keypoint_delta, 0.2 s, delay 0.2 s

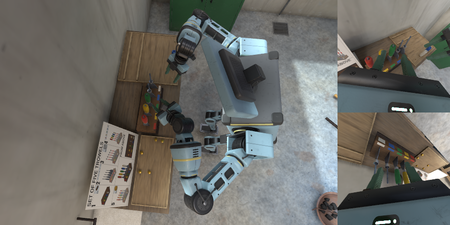R 36 1005 537, -33 91 -26, 64 1 -77, 60. L -31 939 347, -53 53 66, 78 -1 63, 42. Base. Camera 1282, 2 95 31, 100 -2 0

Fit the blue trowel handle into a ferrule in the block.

R516538589501501499502500499 L500500500500500500500500500 B500500500
